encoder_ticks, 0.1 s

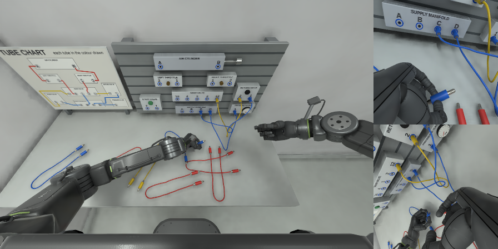R joints 64 90 -83 117 135 -37 71, 428 -243 220, 5 100 -7, 51 -9 -85, 15, tips 14 20 90, 14 58 91, 5 36 62, -8 34 55, -18 32 50. L joints 36 27 -72 104 15 -49 113, 466 -66 38, -1 -76 -64, -95 -20 25, 1, tips 15 -29 90, 15 -48 91, 5 -37 53, -9 -35 47, -18 -35 43. Torso joints 710. Base. Head 0 52. Camera 128 -2 614, 62 0 -78, 0 -100 0
2776,3067,1104,3380,3578,1629,2858,15,14,20,90,14,58,91,5,36,62,-8,34,55,-18,32,50,2458,2350,1233,3230,2223,1485,3331,1,15,-29,90,15,-48,91,5,-37,53,-9,-35,47,-18,-35,43,710,0,0,2048,2047,2635

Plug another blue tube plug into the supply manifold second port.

2777,3068,1105,3381,3577,1628,2861,15,14,20,90,14,58,91,5,36,62,-9,34,55,-18,32,49,2409,2359,1292,3253,2257,1493,3451,0,16,-42,83,18,-34,83,5,-37,53,-9,-35,47,-18,-35,42,709,0,0,2048,2047,2633
